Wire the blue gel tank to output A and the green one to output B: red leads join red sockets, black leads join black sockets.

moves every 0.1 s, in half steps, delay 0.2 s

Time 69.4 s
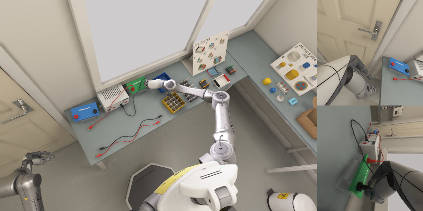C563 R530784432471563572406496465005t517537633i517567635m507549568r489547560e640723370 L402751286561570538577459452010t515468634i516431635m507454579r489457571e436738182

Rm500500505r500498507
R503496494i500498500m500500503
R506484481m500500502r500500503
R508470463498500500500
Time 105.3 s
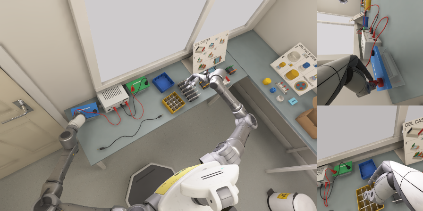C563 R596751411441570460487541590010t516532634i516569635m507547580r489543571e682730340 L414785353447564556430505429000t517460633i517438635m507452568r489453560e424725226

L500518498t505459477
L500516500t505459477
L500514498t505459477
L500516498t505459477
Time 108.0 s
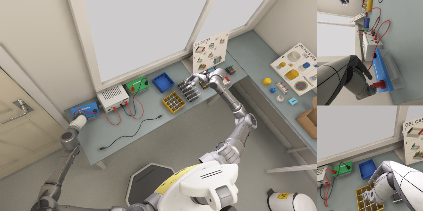C563 R596751411441570460487541590010t516532634i516569635m507547580r489543571e682730339 L418781350448565555431506428010t515468634i517430636m506453579r489456571e423721223

L627494517493472453500e509520543
L629496519494472451500e515536544
L629498517496472451500e523550547
L627500515495470453500
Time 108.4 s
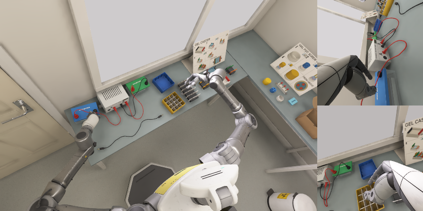C563 R596751411441570460487541590010t516532634i516569635m507547580r489543571e682730340 L441778350459579546447520418010t515468634i517431636m507454580r489456571e423721226

L627502515495470453500
L627504517496470451500
L625508516496470451500e556578553
L623510516495470453500
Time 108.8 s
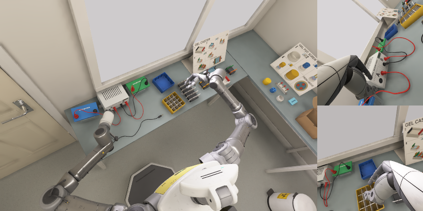C563 R596751411441570460487541590010t516532634i516569635m507547580r489543571e682730340 L469779354480591536475530408010t515468634i517431636m507454580r489456571e429734236

L625514514495472453500
L625516513496472451500
L623520514496470451500e599586536
L623522514495470453500
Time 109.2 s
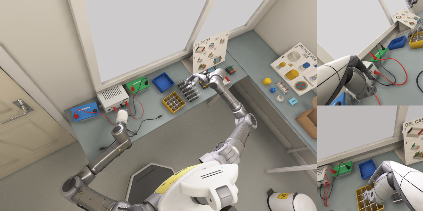C563 R596751411441570460487541590010t516532634i516569635m507547580r489543571e682730340 L496781357506595530507530405010t515468634i517431636m507454580r489456571e443751246

L623524514495470453500
L623524512495470453500e625574514
L615528511495472455500e622562508
L599534512496476461500e611550499
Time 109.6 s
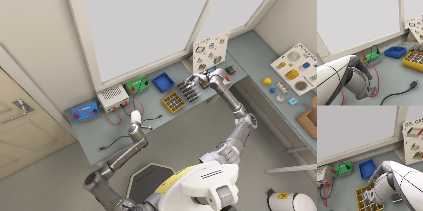C563 R596751411441570460487541590010t516532634i516569635m507547580r489543571e682730340 L524786361533589530536518408010t515468634i517431636m507454580r489456571e466769252

L573540512499482472500
L543544511500490482500
L519536506499496490500
L506518503500498496500
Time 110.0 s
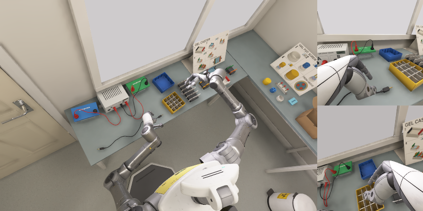C563 R596751411441570460487541590010t516532634i516569635m507547580r489543571e682730340 L545793364551579535554503416010t515468634i517431636m507454580r489456571e489780252

hold
hold
hold
hold
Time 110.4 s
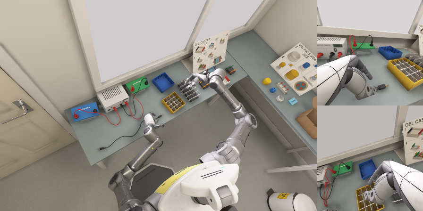C563 R596751411441570460487541590010t516532634i516569635m507547580r489543571e682730340 L548798365553576536556500417010t515468634i517431636m507454580r489456571e493781251

hold
L496498498
hold
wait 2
L511506505
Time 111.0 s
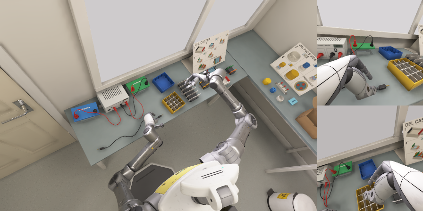C563 R596751411441570460487541590010t516532634i516569635m507547580r489543571e682730340 L548798365553576536556500417010t515468634i517431636m507454580r489456571e493781251

L524514515
L534522520500498500500e532498522
L534526520
L526526515
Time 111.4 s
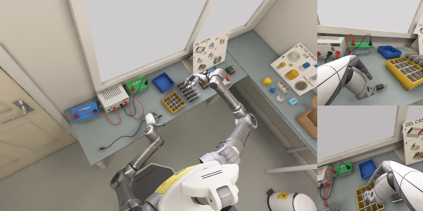C563 R596751411441570460487541590010t516532634i516569635m507547580r489543571e682730340 L551800368553577536556500417010t515468634i517431636m507454580r489456571e495781252

L517524508
L508522503
L504518500
L502510500
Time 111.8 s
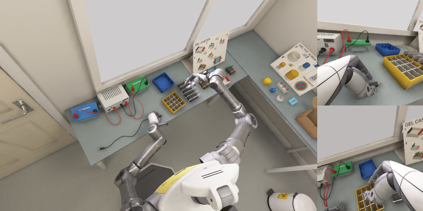C563 R596751411441570460487541590010t516532634i516569635m507547580r489543571e682730340 L556806371553577536557500418010t515468634i517431636m507454580r489456571e501781255

hold
hold
L498498498t500499500i500502500
L498496498t500496500i500505500
L500494498i500506500
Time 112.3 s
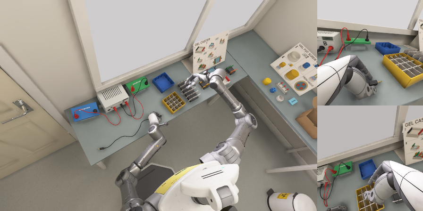C563 R596751411441570460487541590010t516532634i516569635m507547580r489543571e682730340 L557808371553576536557500418010t515468634i517431636m507454580r489456571e502782255

Lt501496500i501506500
Lt501497500i501506500
Lt501497501i501506500
L498498498t500493498i501508497
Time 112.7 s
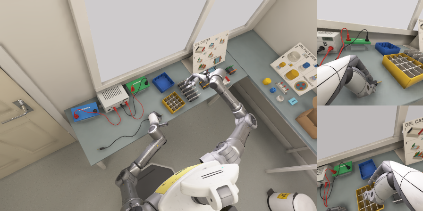C563 R596751411441570460487541590010t516532634i516569635m507547580r489543571e682730340 L557807371553577536557500418003t516464634i517437636m507453580r489456571e502782255

Lt502479492i504522490m500500497r500500497
Lt504466483i507533481
Lt504463481i505535479m500500496r500500497
Lt505463482i504536479m500500497r500500497
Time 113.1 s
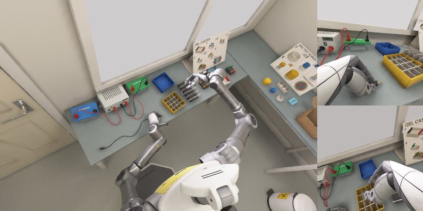C563 R596751411441570460487541590010t516532634i516569635m507547580r489543571e682730340 L557807371553577537557500418000t516463634i521440636m507453578r489456569e502782255

Lt505463482m500500497r500500497
Lt505463482i507535480m500500497r500500497
L500494498t505463482m500500497r500499497
L498476498t505463482m500500497r500499497
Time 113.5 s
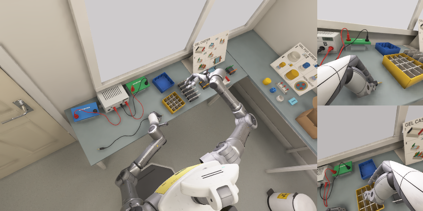C563 R596751411441570460487541590010t516532634i516569635m507547580r489543571e682730340 L557807371553577537557500418000t516463634i518440635m507453574r489456566e502782255

L493454495500496500500t505463482m500500497r500499497e492492513
L471438493498486496500t505463482m500500497e491496505
L447436488497474490500t505463481m500499498r500499498e499502494
L421450485496460483500t505463481m500499498e502508482
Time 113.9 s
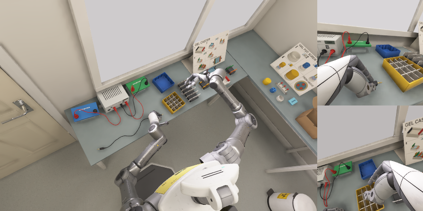C563 R596751411441570460487541590010t516532634i516569635m507547580r489543571e682730340 L555801371552577538559500419000t516463634i518440635m507453570r489455562e501781255

L405466483494452479500t505463482m500499498r500498499e480502486
L395474482495448477500t505463482m500499499e452492496
L393478482494446479500t505463482e435482505
L393480482494446479500t505463482e428476510
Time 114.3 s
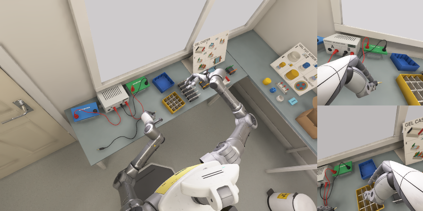C563 R596751411441570460487541590010t516532634i516569635m507547580r489543571e682730340 L539791369549572550578489439000t516462634i518440635m507452568r489453560e499782252

L395484482492446479500t505463482e434474513
L395486482492446479500t505463482e461486506
L395488484494448479500t505463482e492498499
L395494484494448479500t505463482e508504497
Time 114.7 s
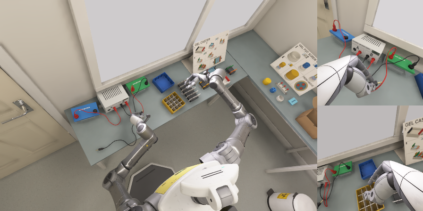C563 R596751411441570460487541590010t516532634i516569635m507547580r489543571e682730340 L516788366538567564593473473000t516462634i518440635m507451568r489453560e485778253

L393498482492446479500t505463482e512504501
L393504482492444479500t505463482e513502508
L395506484494446479500t505463482e513498514
L399508486494448479500t505463482e510494519
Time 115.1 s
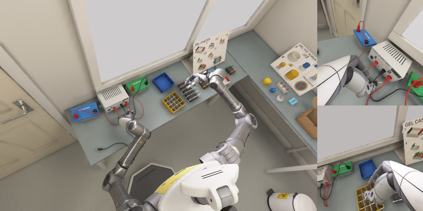C563 R596751411441570460487541590010t516532634i516569635m507547580r489543571e682730340 L494787363523565572590458509000t516462634i518440635m507451568r489453560e485778252

L407516487494450481500t505463482e509492523
L432532496494456483500t505463482e513494524
L459550503495466487500t505463482
L479554508497476492500t505463482
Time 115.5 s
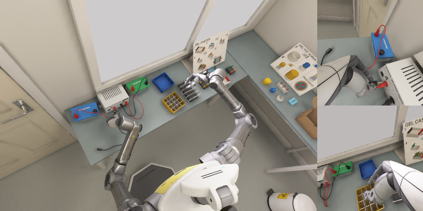C563 R596751411441570460487541590010t516532634i516569635m507547580r489543571e682730340 L473789361506566575574447541000t516462634i518440635m507451568r489453560e487778254

L491548507499482494500t505463482
L496528502t505463482
L498508498500496498500t505463482
Lt505463482
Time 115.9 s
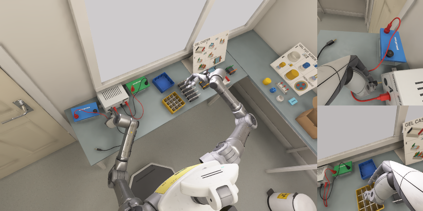C563 R596751411441570460487541590010t516532634i516569635m507547580r489543571e682730340 L469800363498568574562443554000t516462634i518440635m507451568r489453560e491778257

L500498498t505463482
Lt505463482
L493498505502504502500t505463482
L487498511504510502500t505463482
L486498513t505463482
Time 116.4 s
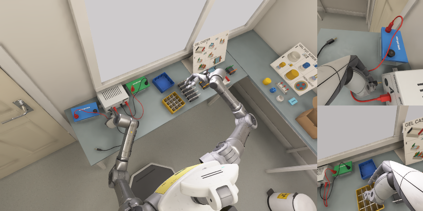C563 R596751411441570460487541590010t516532634i516569635m507547580r489543571e682730340 L469801363498568574562443554000t516462634i518440635m507451568r489453560e491778257

L488496513t505463482
L490496513t505462482i508537479
L493498511t505462482e488488513
L493500505t505462482e489492509
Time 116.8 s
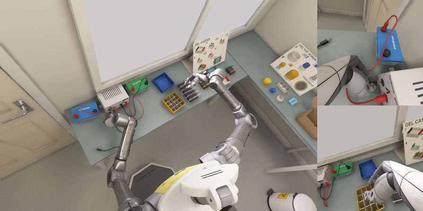C563 R596751411441570460487541590010t516532634i516569635m507547580r489543571e682730340 L466800366501567575565443550000t516462634i518440635m507451568r489453560e489777258

Lt505463481i508538478
L498498500t505462481
Lt505462481
L498498500t506460479i509541475
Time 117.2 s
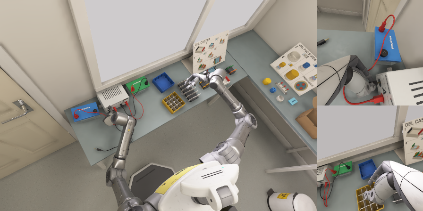C563 R596751411441570460487541590010t516532634i516569635m507547580r489543571e682731340 L466800368501567575565443550000t517462634i517440635m507451568r489453560e488776260

L496500504t506458477i509543473
L491500509t506457477
L491498509t506457476
L491498509t506458476
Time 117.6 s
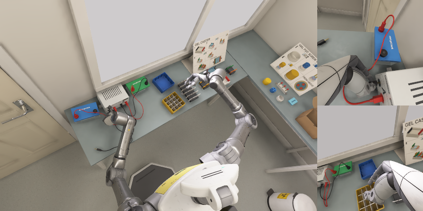C563 R596751411441570460487541590010t516532634i516569635m507547580r489543571e682731340 L465800368501567575565443550000t517462634i518439636m507451568r489453560e488776260

L493500507t506458476
L493500507t506458477i510544472
L493500505t506458477
L493500505t506458477
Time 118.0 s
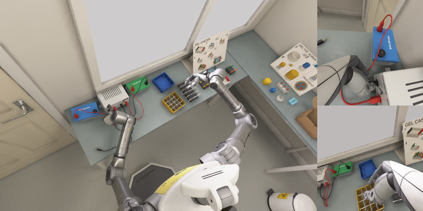C563 R596751411441570460487541590010t516532634i516569635m507547580r489543571e682731340 L464800370501567575565443550000t517461633i518439636m507451568r489453560e487775261

L493500507t506458477i510544472
L491500509t506458477
Lt506458477
L491500509502500502500t506458477
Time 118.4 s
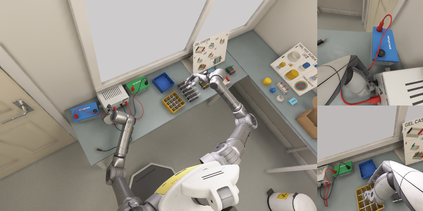C563 R596751411441570460487541590010t516532634i516569635m507547580r489543571e682731340 L464800370501567574565443550000t517461633i517439636m507451568r489453560e487774262

Lt506458477
Lt506458477
Lt506458477
Lt506458477
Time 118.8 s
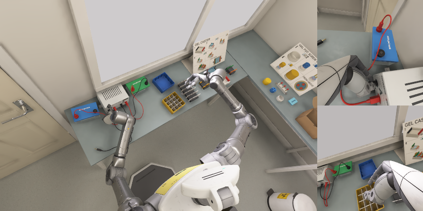C563 R596751411441570460487541590010t516532634i516569635m507547580r489543571e682731340 L464800370501567575565443550000t517461633i517439636m507451568r489453560e487774262

Lt506459478i510544473
L500502500t502473487i506530483m500500502r500502503
L505502493t500494497i502507496m500501507r500501505
L507502491t498509501i498489501m500501508r500503508
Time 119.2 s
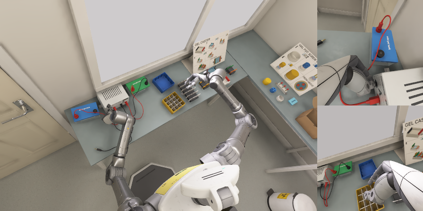C563 R596751411441570460487541590010t516532634i516569635m507547580r489543571e682731340 L464800370501566575565443550000t518457632i518443634m507451568r489453560e487774262

Lt498511502i497486502m500501505r500501506
L505500493t498512502i497485502m500500502r500501505
L503498494t498509501i499493500m500500502r500501504
Lt500503500i500499500m500500502
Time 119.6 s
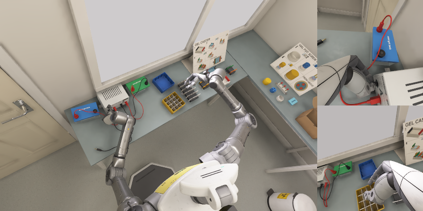C563 R596751412441570460487541590010t516532634i516569635m507547580r489543571e682731340 L464800370501566575565443550002t516463633i517436635m507452576r489456568e488775261

L500498496t500499500m500500502
Lt500497500m500500502
Li500501500
L499496494m500500502
L498484480
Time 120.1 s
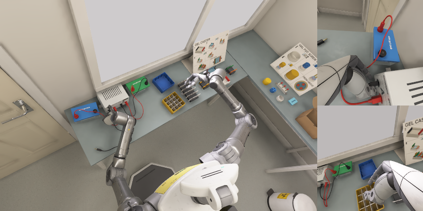C563 R596751411441570460487541590010t516532634i516569635m507547580r489543571e682730340 L465800369500566575565443550011t515469634i516430636m507452578r489457572e488775260

L496468463498500500500
L493448443492498503500e486502484
L486438430485496508500e477496489
L480440431479496512500
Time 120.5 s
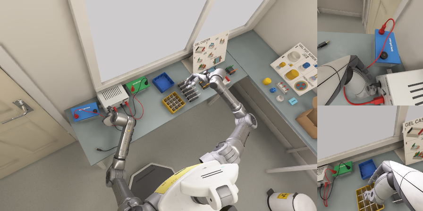C563 R596751411441570460487541590010t516532634i516569635m507547580r489543571e682730340 L465797365500567575565443550010t515468634i516431636m507453580r489457572e488776258

L473448438474494515500
L472452446474494515500e549502528
L466470432468492518500e617518534
L462500407457488523500e625522518
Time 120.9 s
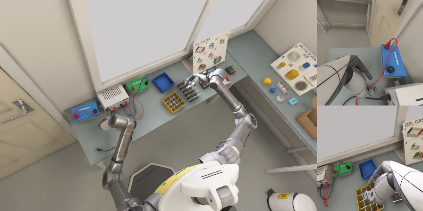C563 R596751411441570460487541590010t516532634i516569635m507547580r489543571e682730340 L460786351493576565568456559010t515468634i516431636m507452580r489457572e483775257

L459530405455488525500e569518494
L457552422461490524500
L461560453472492517500e481510474
L471556487482494512500e475502489
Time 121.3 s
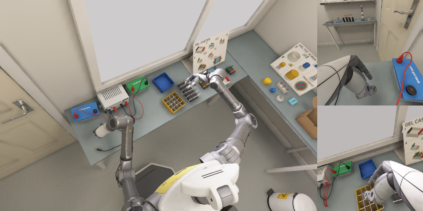C563 R596751411440570460487541590010t516532634i516569635m507547580r489543571e682730340 L452785334478588542568483571010t516468634i516431636m507452580r489457572e502779259

L486536502
L496516504496500502500
hold
L500498496500500500500
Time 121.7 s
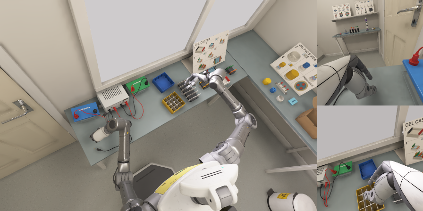C563 R595751411441570460487541590010t516532634i516569635m507547580r489543571e682731340 L445796329468590528566500575010t515468634i516431636m507452580r489457572e499781255

L498498496
L492500497502496502500
L484500498504488504500
L472500499505480509500
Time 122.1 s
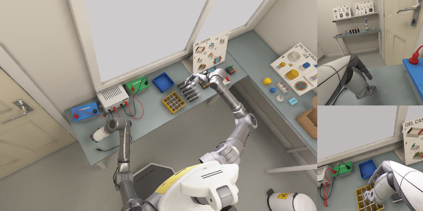C563 R596751411441570460487541590010t516532634i516569635m507547580r489543571e682731340 L445796329468591528566500575010t515468634i516431636m507452580r489457572e499781255

L460500497507472513500
L450502498508466515500
L444504498510460517500
L444502500510460519500
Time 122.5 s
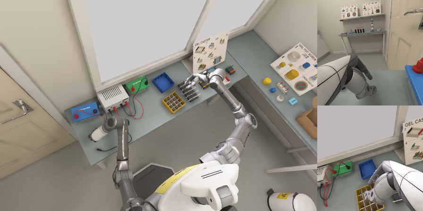C563 R596751411441570460487541590010t516532634i516569635m507547580r489543571e682731340 L440797329459588526556501583010t515468634i516431636m507452580r489457572e498779258

L448502498508464517500
L456500497509470513500
L466500496507478511500
L480500498503486506500
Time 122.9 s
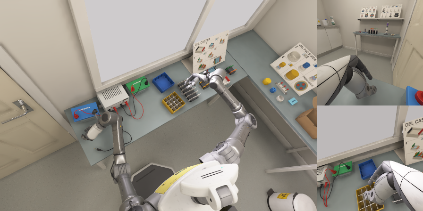C563 R596751411441570460488541590010t516532634i516569635m507547580r489543571e682731340 L428797329443580517530501595010t516468634i516431636m507452580r489457572e495774266

hold
L498498498
hold
hold
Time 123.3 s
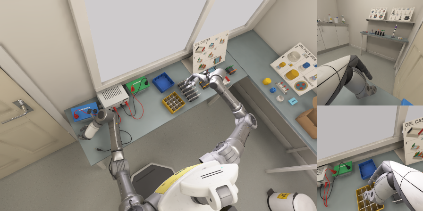C563 R596751411441570460487541590010t516532634i516569635m507547580r489543571e682731340 L422798329437577513519500598010t515468634i516431636m507452580r489457572e492771270

R487500486502500500500 L499494492502506498500
R471506472 L496484485502516496500
R449514454506498499500 L489472477503528494500e485526452
R429518437508498499500 L485462470505538493500e477530437
R412524423508500501500 L482456464505546491500
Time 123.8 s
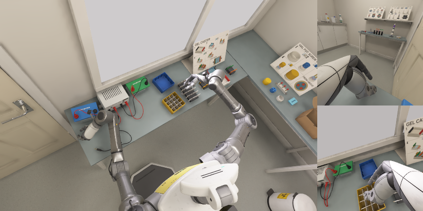C563 R593752409441570460487540591010t516532634i516569635m507547580r489543571e682732339 L422796328439577516524499597010t515468634i516431636m507452580r489457572e492773267

R403526414508500501500 L481450459505552489500
R399528412510500499500e454562501 L479446459506554487500
R397528412510498499500e441568503 L478446461506554487500
R397530414510498501500 L478448461505554489500
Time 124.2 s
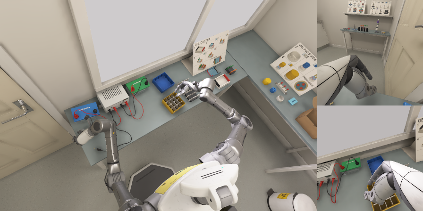C563 R576757395441573464487535593010t516532634i516569635m507547580r489543571e678739338 L419788322453580537553493584010t515468634i516431636m507452580r489457572e487779252

R399530414510498501500 L478448461505556489500e453500438
R399528412510500501500 L477446459505556489500e448494442
R399528412510500499500 L475448457506554487500e448488446
R399530412510498499500 L475450457506554487500e447484450
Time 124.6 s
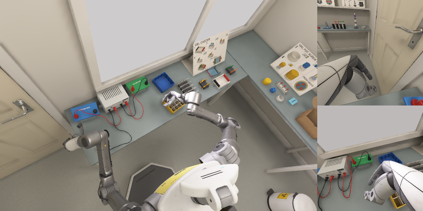C563 R555764377442575470486528595010t516532634i516569635m507547580r489543571e665754338 L416777315479582553581484557010t515468634i516431636m507452580r489457572e479781238

R399530414508498499500 L473452457506554487500e445480453
R399530414508500501500 L473454453508556487500e443474453
R399528414510500501500 L472454450508556487500
R399530412510498499500 L468458446506556487500e432458442
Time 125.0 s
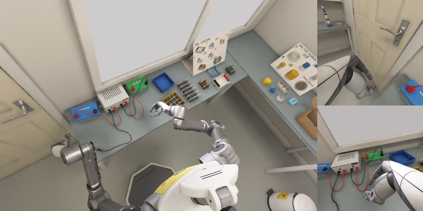C563 R534770360442578475486521597010t516532634i516569635m507547580r489543571e645768337 L412767307509580559594474521010t515468634i516431636m507452580r489457572e468778227

R401530414510498499500 L466460444506554487500e420442422
R401530414510498501500 L466462442506552487500e420430408
R403530414510500501500 L470466444505548489500e428424409
R403530414508500501500e400516460 L475470453505540491500e445434435
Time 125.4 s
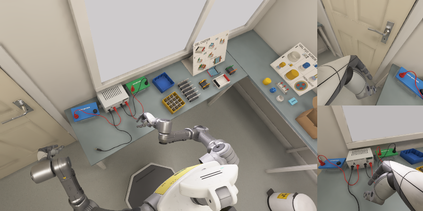C563 R512777342443580480486514598010t516532634i516569635m507547580r489543571e622777330 L407758296539576552592465481010t515468634i516431636m507452580r489457572e455769214

R403530414508498499500e402510458 L482476466505530493500e462448459
R403530416508498499500e405504455 L490486481503518494500e476466477
R405530419510500501500e407500451 L497494492
R410532423510500501500e417496454
